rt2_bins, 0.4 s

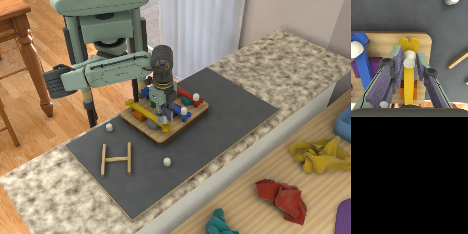R 617 124 118, -1 0 -100, 52 -86 0, 22. Base. Camera 1500 -88 954, -71 20 -68, 28 96 0

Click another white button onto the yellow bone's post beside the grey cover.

0 128 129 126 128 128 128 255 128 128 128
